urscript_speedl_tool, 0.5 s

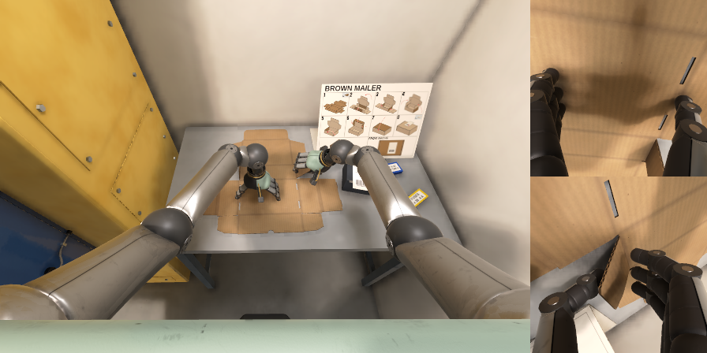R 154 757 580, -37 85 38, -88 -45 15, 29, tips 0 -24 145, 23 22 146, 0 22 146, -23 22 146. L -27 776 470, 1 100 4, -100 1 -9, 126, tips 0 78 144, 23 -75 146, 0 -74 146, -23 -74 146. Base. Head 0 54. Camera 1643, 0 81 58, 100 0 0

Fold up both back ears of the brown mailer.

speedl(in_tool([-0.002, -0.014, -0.008, 0.00, -0.01, 0.01]), a=5) # right
rq_move(196) # right
set_thumb([0.000, 0.000, 0.000]) # right
set_index([0.000, 0.000, 0.000]) # right
set_middle([0.000, 0.000, 0.000]) # right
set_ring([0.000, 0.000, 0.000]) # right
speedl(in_tool([0.001, -0.014, -0.001, -0.01, 0.00, 0.01]), a=5) # left
rq_move(15) # left
set_thumb([0.000, -0.005, 0.000]) # left
set_index([0.000, 0.000, 0.000]) # left
set_middle([0.000, 0.000, 0.000]) # left
set_ring([0.000, 0.000, 0.000]) # left
set_base([0.000, 0.000, 0.000])
set_head([0.00, 0.00])
